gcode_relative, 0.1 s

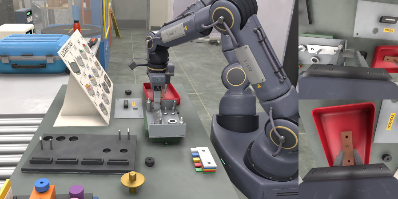R 341 -347 25, 0 -1 -100, 100 6 0, 30. L 384 -113 69, 0 0 -100, -3 -100 0, 49. Base. Camera 515 888 505, -10 -92 -39, -100 10 2

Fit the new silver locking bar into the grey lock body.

T1 G91 G1 X0.4 Y-0.4 Z-0.4 A0.0 B0.0 C0.0 S44.7
T2 G91 G1 X-0.6 Y1.1 Z16.7
